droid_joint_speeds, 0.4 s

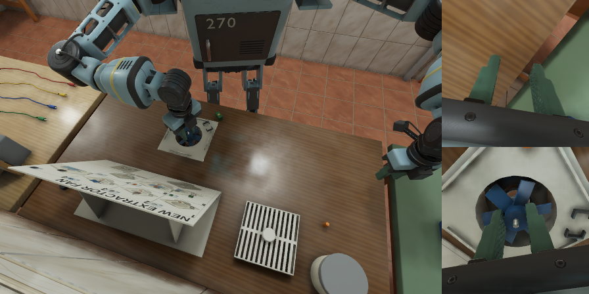R joints 83 45 -81 121 -108 93 -151, 384 -180 64, 0 -1 -100, -71 71 -1, 25. L joints 109 48 -110 70 98 -73 20, 566 409 73, 0 0 -100, 0 100 0, 36. Torso joints 478. Base. Camera 787 -61 668, -49 -1 -87, 3 100 -3

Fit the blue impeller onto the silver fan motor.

[-0.01, 0.00, 0.00, 0.00, -0.01, -0.01, 0.00, 1.00, 0.00, 0.00, 0.00, 0.00, 0.00, 0.00, 0.00, 0.67, 0.000, 0.000, 0.000, 0.000]
